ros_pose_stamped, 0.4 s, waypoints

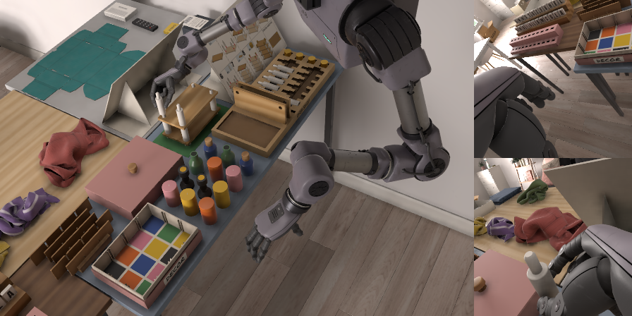R 444 -473 164, 41 66 -63, 82 -57 -7, 8, tips 16 32 124, 22 65 125, 5 45 63, -12 43 56, -28 40 51. L 333 301 322, -6 7 -100, -99 13 7, 96, tips 15 12 123, 26 -105 124, 5 -106 125, -16 -106 122, -40 -102 103. Base. Camera 564 931 1377, -17 -65 -75, -93 35 -9
right_pose: {position: {x: 0.4436, y: -0.4733, z: 0.1644}, orientation: {x: -0.805, y: -0.406, z: -0.368, w: 0.226}}
right_gripper: {position: 0.0080}
right_thumb: {thumb_x: 0.0155, thumb_y: 0.0321, thumb_z: 0.1241}
right_index: {index_x: 0.0221, index_y: 0.0652, index_z: 0.1251}
right_middle: {middle_x: 0.0050, middle_y: 0.0450, middle_z: 0.0625}
right_ring: {ring_x: -0.0118, ring_y: 0.0427, ring_z: 0.0556}
right_little: {little_x: -0.0277, little_y: 0.0401, little_z: 0.0507}
left_pose: {position: {x: 0.3334, y: 0.3006, z: 0.3218}, orientation: {x: -0.659, y: 0.751, z: 0.047, w: 0.001}}
left_gripper: {position: 0.0960}
left_thumb: {thumb_x: 0.0150, thumb_y: 0.0120, thumb_z: 0.1231}
left_index: {index_x: 0.0259, index_y: -0.1054, index_z: 0.1244}
left_middle: {middle_x: 0.0050, middle_y: -0.1062, middle_z: 0.1253}
left_ring: {ring_x: -0.0161, ring_y: -0.1063, ring_z: 0.1217}
left_little: {little_x: -0.0397, little_y: -0.1020, little_z: 0.1032}
base: {forward: 0.0000, left: 0.0000, turn_left: 0.000}

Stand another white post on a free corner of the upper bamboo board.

right_pose: {position: {x: 0.4430, y: -0.4746, z: 0.1621}, orientation: {x: -0.808, y: -0.410, z: -0.363, w: 0.219}}
right_gripper: {position: 0.0000}
right_thumb: {thumb_x: 0.0178, thumb_y: 0.0416, thumb_z: 0.1218}
right_index: {index_x: 0.0211, index_y: 0.0568, index_z: 0.1230}
right_middle: {middle_x: 0.0050, middle_y: 0.0447, middle_z: 0.0632}
right_ring: {ring_x: -0.0116, ring_y: 0.0424, ring_z: 0.0558}
right_little: {little_x: -0.0273, little_y: 0.0394, little_z: 0.0513}
left_thumb: {thumb_x: 0.0150, thumb_y: 0.0119, thumb_z: 0.1231}
base: {forward: -0.0001, left: -0.0001, turn_left: 0.000}
